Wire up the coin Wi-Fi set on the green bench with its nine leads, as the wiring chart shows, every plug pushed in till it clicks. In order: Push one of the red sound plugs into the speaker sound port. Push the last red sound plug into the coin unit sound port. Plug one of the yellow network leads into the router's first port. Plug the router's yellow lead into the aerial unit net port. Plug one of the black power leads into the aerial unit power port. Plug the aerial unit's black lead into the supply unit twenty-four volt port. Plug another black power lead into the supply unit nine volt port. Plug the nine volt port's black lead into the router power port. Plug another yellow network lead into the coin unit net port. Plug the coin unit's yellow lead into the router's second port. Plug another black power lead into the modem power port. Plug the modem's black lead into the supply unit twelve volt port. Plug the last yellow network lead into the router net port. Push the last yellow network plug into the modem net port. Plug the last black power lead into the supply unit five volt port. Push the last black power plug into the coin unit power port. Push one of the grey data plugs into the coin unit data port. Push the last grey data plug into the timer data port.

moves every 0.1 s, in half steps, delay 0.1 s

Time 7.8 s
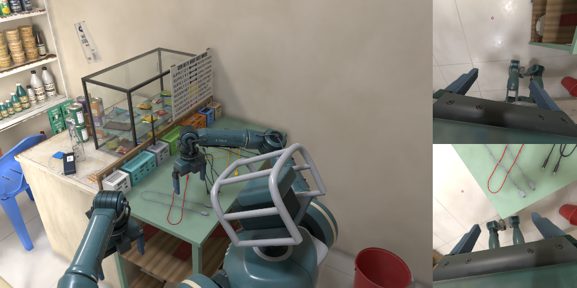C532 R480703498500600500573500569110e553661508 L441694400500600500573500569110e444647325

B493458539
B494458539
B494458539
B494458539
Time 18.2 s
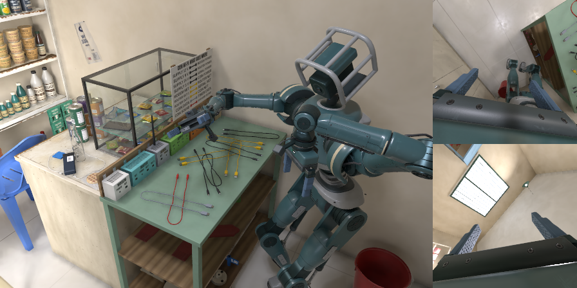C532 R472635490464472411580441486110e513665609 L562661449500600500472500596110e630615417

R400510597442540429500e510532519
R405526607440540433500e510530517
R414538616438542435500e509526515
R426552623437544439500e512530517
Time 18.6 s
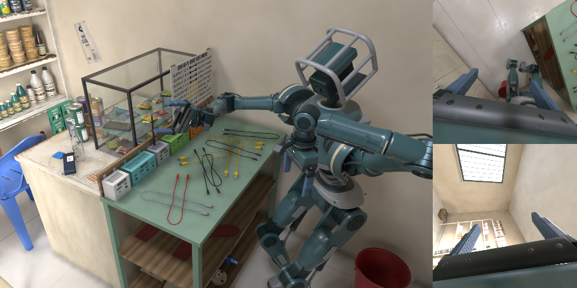C532 R450640515421469447531405508110e516673614 L562661449500600500472500596110e630614417

R441564628437546445500e511528515
R455576630440548451500e511524515
R471580627442548457500e511522515
R489584623442550461500e511522513
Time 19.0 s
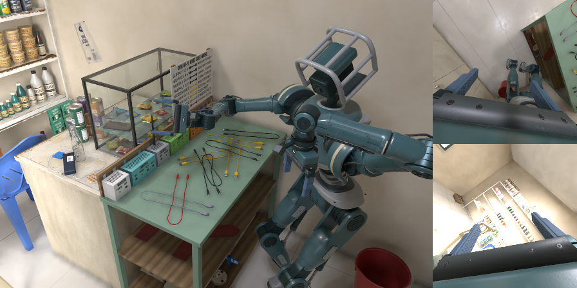C532 R440653539403485484507409541110e518678617 L562661449500600500472500596110e630614417

R502586620445552463500e511522511
R512592615445554465500e511522509
R521604609441558465500e510526503
R524610588437558467500e508526495
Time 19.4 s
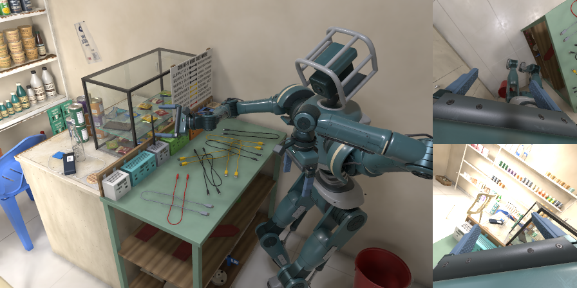C532 R442675568405518527510437577110e521684620 L562661449500600500472500596110e630615417

R523610562437554469500e507532485
R521606536439548471500e504532480
R522602520441546473500e504530478
R523594510446544477500e504528476
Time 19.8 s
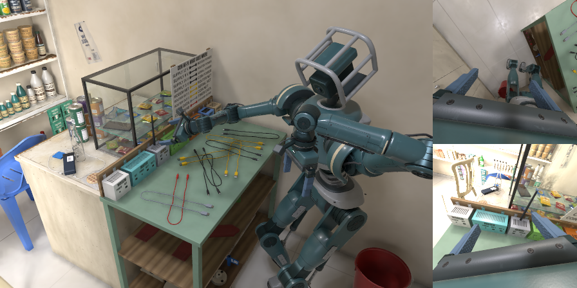C532 R447698577426552543532472590110e522690617 L562661449500600500472500596110e630614417

R524586502452540478500e506528477
R526580496458538480500e506528477
R528570494464536479500e504522480
R528562494468534481500e505520484
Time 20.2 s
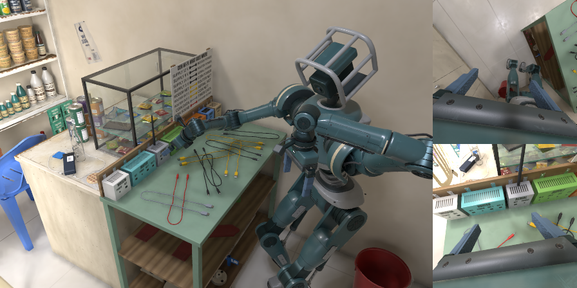C532 R452713577446574541553492584110e523695613 L562661449500600500472500596110e630614417

R525552492473530484500e505518486
R525546492479526484500e505516488
R523538492483522485500e505512488
R519530492487520489500e505510492
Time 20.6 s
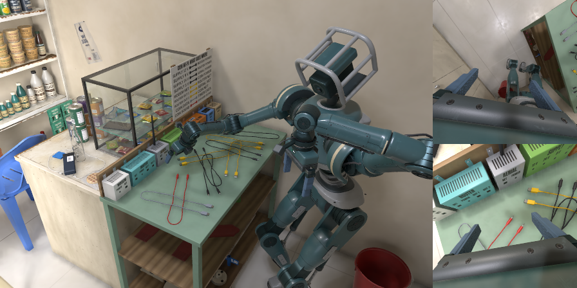C532 R458725575466587535571499571110e525700609 L562661449500600500472500596110e630614417

R514522495489514493500
R510514497494508495500
R506506499498504496500
hold
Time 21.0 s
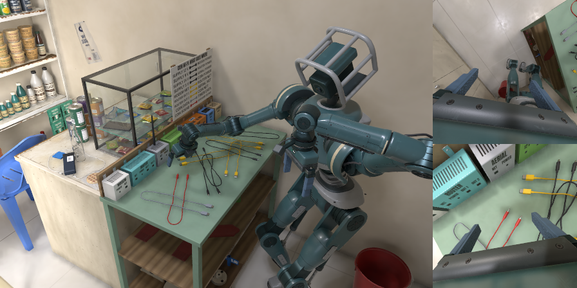C532 R461729574473591532576500565110e525701608 L562661449500600500472500596110e630614417

hold
R510516495500528500460
R521532492498556502460e497510464
R525536490498568500460e486488477
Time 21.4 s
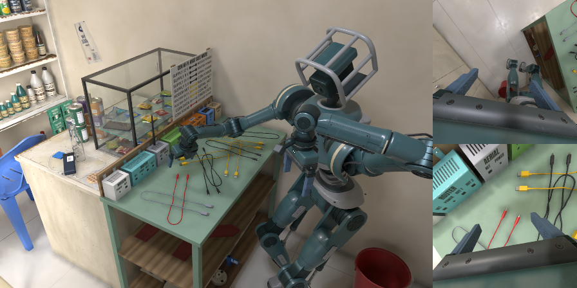C532 R462731574478591536584500554102e525702606 L562661449500600500472500596110e630614417

R525532492500570500460e475466490
R525532492500564500460e479468490
R525534490500558500460e489482485
R515524493500536500460e495494488
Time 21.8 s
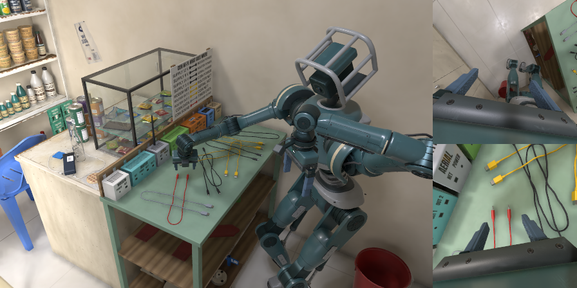C532 R468739571499591542600500502061e521697602 L562661449500600500473500596110e630614417

R506510497500514502461e498500496
hold
hold
hold
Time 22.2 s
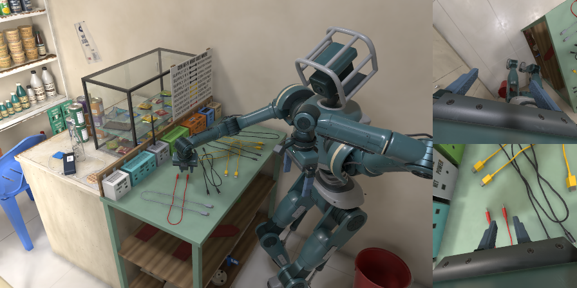C532 R469741571501591542600501496025e521697601 L562661449500600500472500596110e630614417

hold
R500516518500498498500
R499534534500496498500
R499546532500496498500
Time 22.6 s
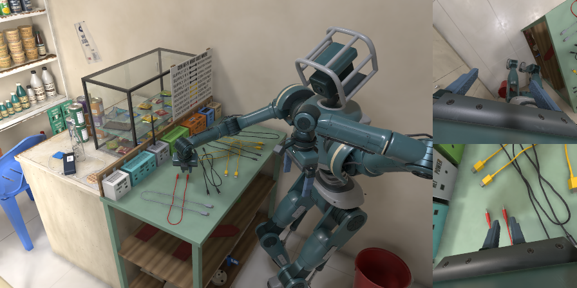C532 R469743574502591542600500496022e521697602 L562661449500600500472500596110e630614417

R500546518
R501538510
R500526504
R500514500
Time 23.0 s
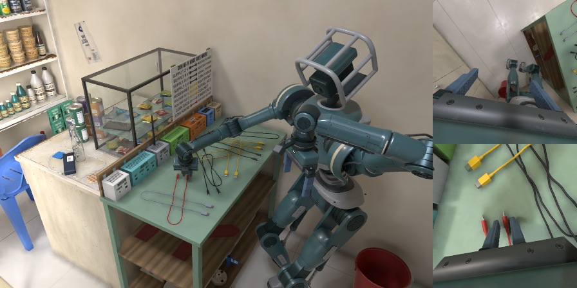C532 R469752578501591542600499498022e524701605 L562661449500600500472500596110e630614417

hold
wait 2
R500502500
R500508500
R500512500
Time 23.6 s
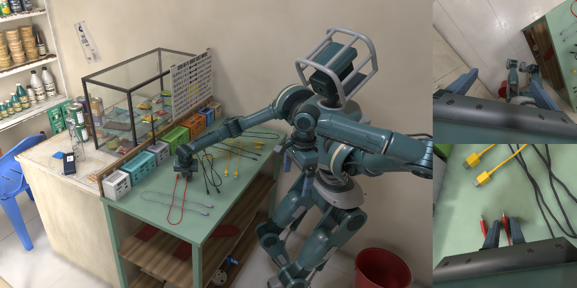C532 R469753578501591542600500498022e524701604 L562661449500600500472500596110e630614417

R500512500
R500510500
R500500500
hold
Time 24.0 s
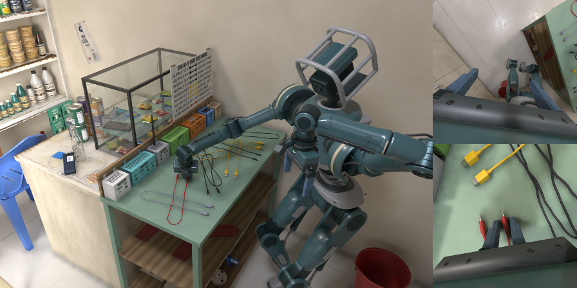C532 R469754578501591542600500498022e524701604 L562661449500600500472500596110e630614417

hold
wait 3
R500502500
R500502500500500500478
hold
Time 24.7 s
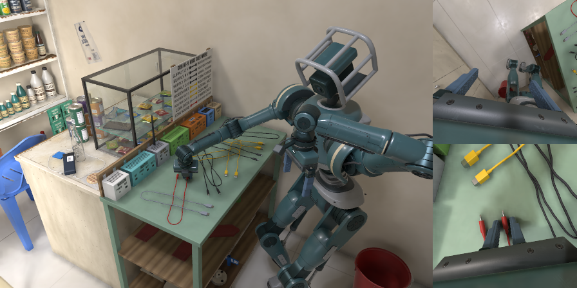C532 R469754577501591542600500498022e524701604 L562661449500600500472500596110e630614417

hold
hold
hold
hold
R503474508
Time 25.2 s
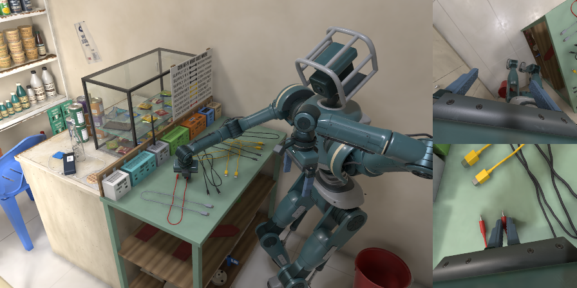C532 R469754577501591542600500498009e524701604 L562661449500600500472500596110e630614417

R508446519500498500500
R516430547500494498500
R527432576502488496500e510460591
R535446601502484496500e518434621
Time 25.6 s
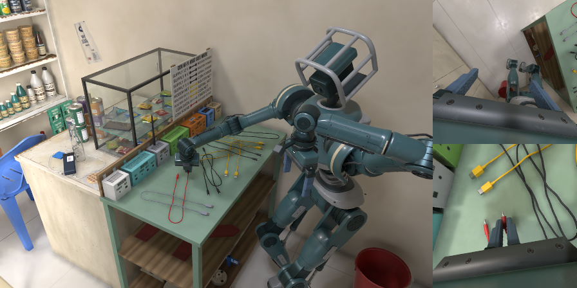C532 R472743584500591542600499502009e526697617 L562661449500600500472500596110e630614417

R540464615499480494500e533428626
R545480623499478490500e552440618
R547490624501476490500
R547498626503474490500
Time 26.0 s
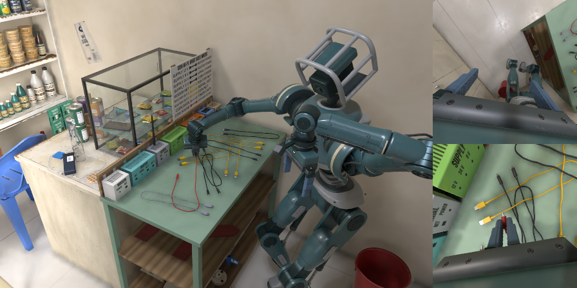C532 R480736609497591542598495517009e536683642 L562661449500600500472500596110e630614417

R547500624503472492500
R547500624501472492500
R549498622501470492500
R548498620503470492500
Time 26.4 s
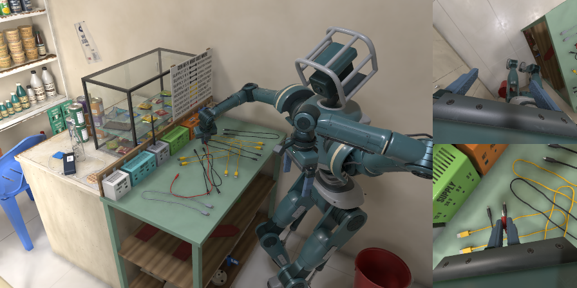C532 R489736633494590543593489535009e550674656 L562661449500600500472500596110e630614417

R550500620505468492500
R552500620505468492500
R554500620503470492500
R556500620503470492500
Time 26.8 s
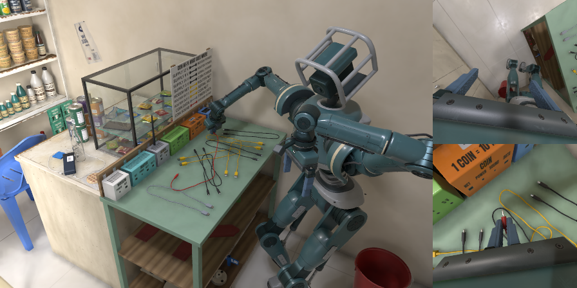C532 R502736662489589544580482557009e570650665 L562661449500600500472500596110e630614417

R556500620505470494500
R556500618505472494500
R556500616503474494500
R556504618504474496500
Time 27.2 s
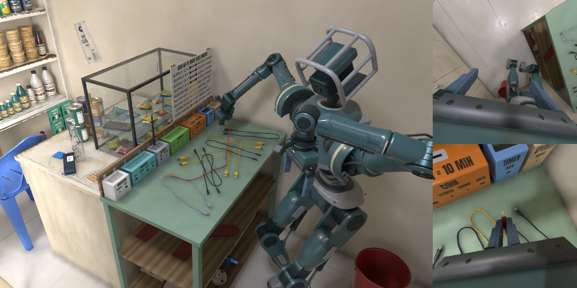C532 R512736684484588544567477570009e578639664 L562661449500600500472500596110e630614417

R552508618504476498500
R545516621506478496500
R530524616504482496500e491530509
R502540596504488498500
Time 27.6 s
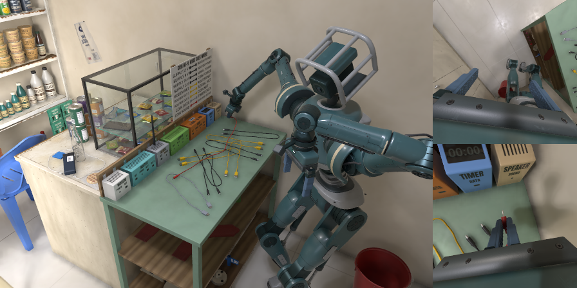C532 R525738713479587544551472581009e580637663 L562661449500600500472500596110e630614417

R474550576502492500500
R462542551
R462524529
R475512514
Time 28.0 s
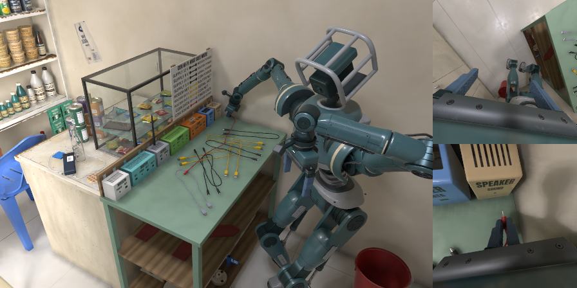C532 R521746728477587544547471583009e575648665 L562661449500600500472500596110e630614417

R488506505500498500500
R496502500
hold
hold
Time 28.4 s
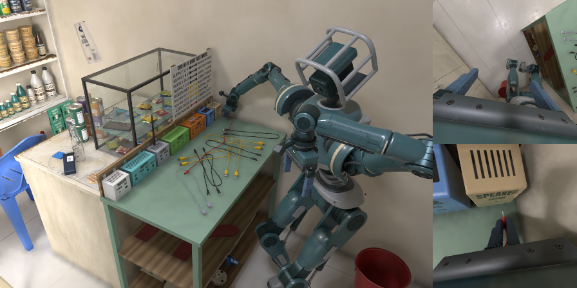C532 R518747730477587544546471583009e572652665 L562661449500600500472500596110e630614417

hold
R487502471
R475500444502500500500
R472498436
R477498448
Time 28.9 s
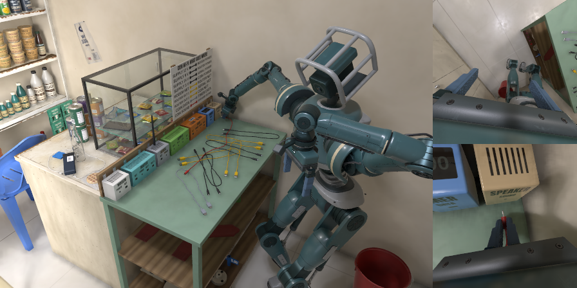C532 R514748722477587544546470583009e572649665 L562661449500600500472500596110e630614417

R485500467
R493500487
R498500496
R498500498
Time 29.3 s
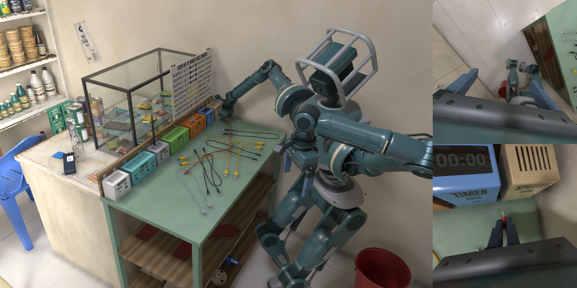C532 R512747716477587544547470583009e572649665 L562661449500600500472500596110e630614417

hold
hold
hold
hold
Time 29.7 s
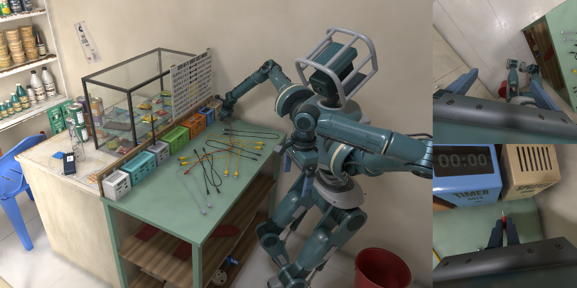C532 R512748716477587544546470583009e572649665 L562661449500600500472500596110e630614417

R508500519
R516500541
R521500552
R521500552
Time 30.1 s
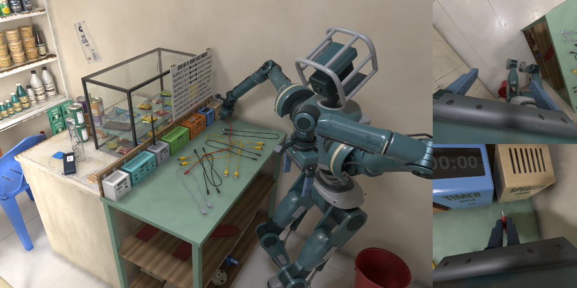C532 R514748721477587544546470583009e572650665 L562661449500600500472500596110e630614417

R518500545
R513500533
R506500518
hold
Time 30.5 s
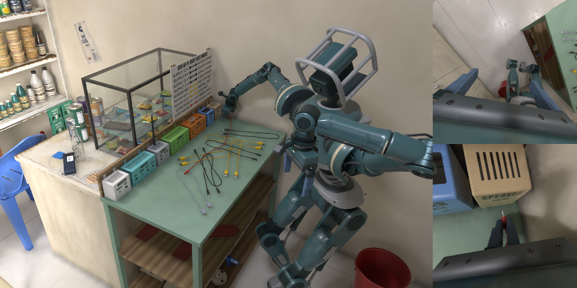C532 R517748730477587544546470583009e571653665 L562661449500600500472500596110e630614417

hold
R502500500
R500500500
R496498500
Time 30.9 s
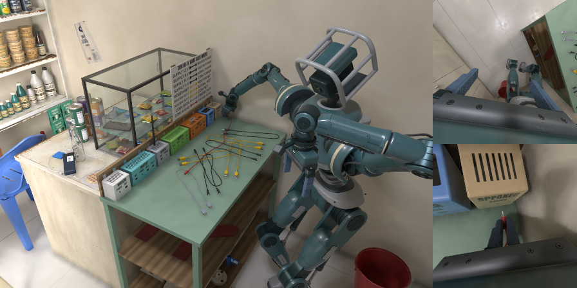C532 R517747730477587544546470583009e571653665 L562661449500600500472500596110e630614417

R492496499
R490494499
R490494499
R490494499
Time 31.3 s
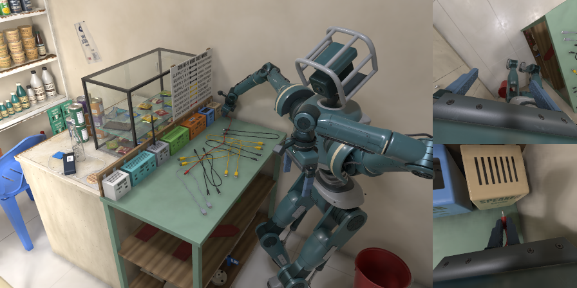C532 R516747730477587544547470583009e571653665 L562661449500600500472500596110e630614417

R490494499
R490496501
R488500503
R488500505
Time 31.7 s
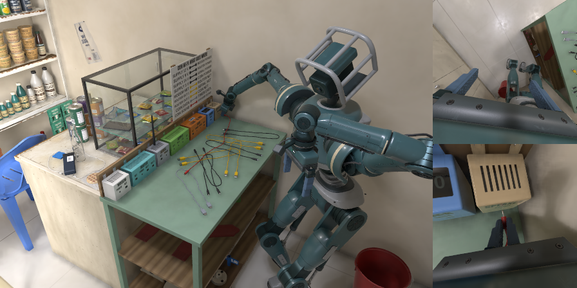C532 R514746730477587544547470583009e571653665 L562661449500600500472500596110e630614417

R490500505
R489500507
R489500509
R487498509
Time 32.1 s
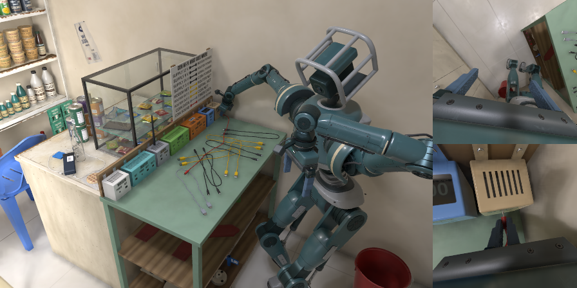C532 R511746731477587544546470583009e569656665 L562661449500600500472500596110e630614417

R487498509502500504500
R483496512
R481496514503498506500
R479494514
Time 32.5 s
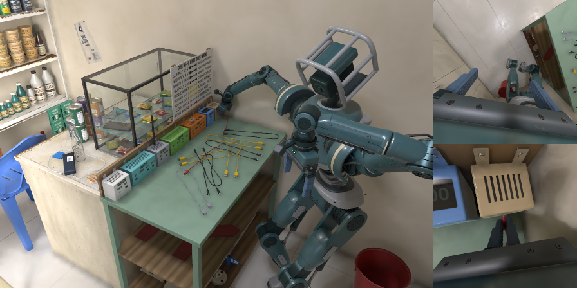C532 R511746731478587544546470583009e568657665 L562661449500600500473500596110e630614417

hold
R485494511
hold
hold
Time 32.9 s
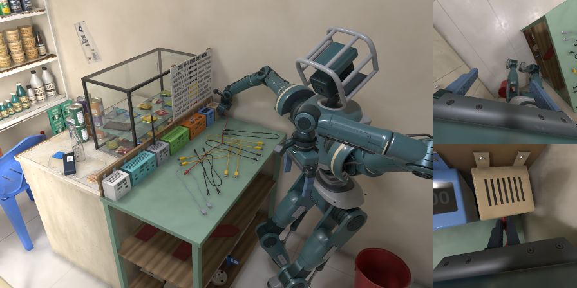C532 R510746732477587543546470584009e568657664 L562661449500600500473500596110e630614417

R485494511505500508500
hold
R487496509
R494498504502500502500
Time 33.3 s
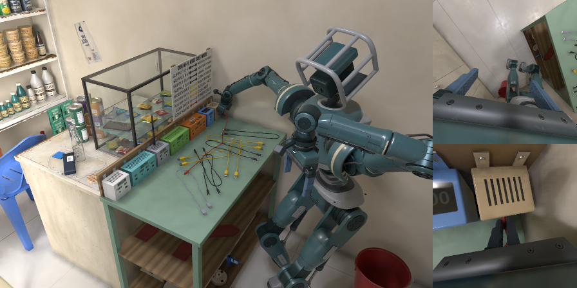C532 R510746732477587543546470584009e568657664 L562661449500600500472500596110e630614417

R500500502498500498513
R502500500
hold
hold
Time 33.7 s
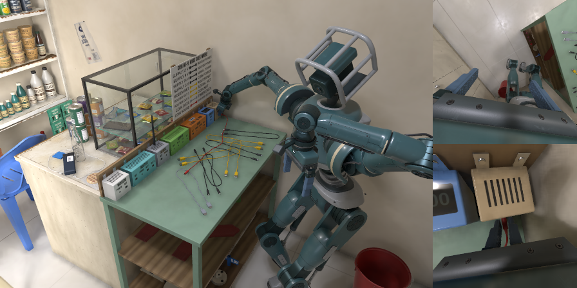C532 R510746732478588542546471584020e568657664 L562661449500600500472500596110e630614417

R502496498
R502478482
R503460460500498500500
R498454430500492502500
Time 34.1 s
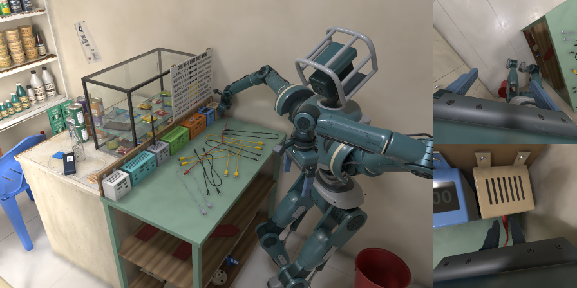C532 R510744730478588543546471584022e569655665 L562661449500600500472500596110e630614417

R488462405498484502500
R480472387494474503500
R473482378492468503500e532468497
R471490372492462503500
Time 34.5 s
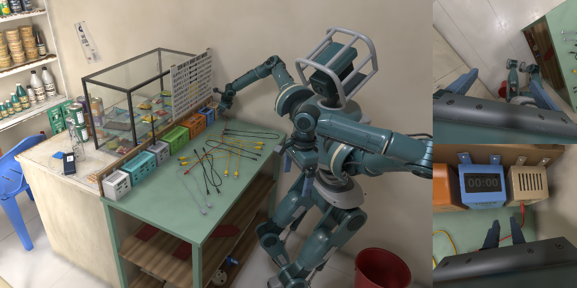C532 R508736711472588539537473589022e577642665 L562661449500600500472500596110e630614417

R469496370490458503500
R467500370490454501500
R465502369490450501500
R465500371488448501500
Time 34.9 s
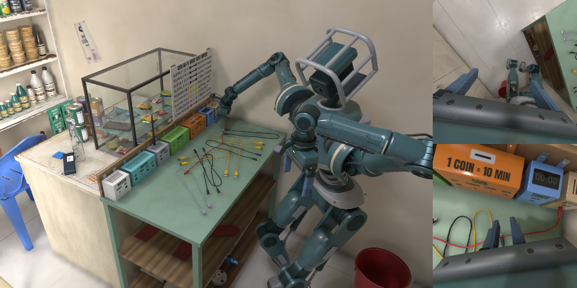C532 R500734681460589521504479598022e581639664 L562661449500600500472500596110e630614417

R465500369488448499500
R463500373488448499500
R461502375488448497500
R461500375490448497500
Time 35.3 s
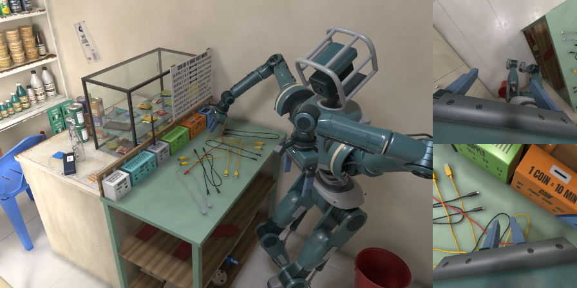C532 R493734656457590500471486595022e578642665 L562661449500600500472500596110e630614417

R461500375490450497500
R457498375492452495500
R456500381492454495500
R456504381492458495500
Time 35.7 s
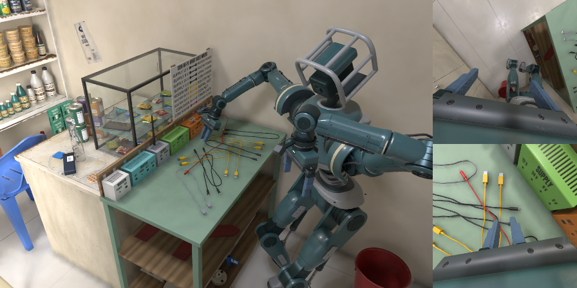C532 R483734626466591477434494575022e565658664 L562661449500600500472500596110e630614417

R456506385494462497500
R459510391496468496500
R463514401498476496500e430558454
R469518422500486498500
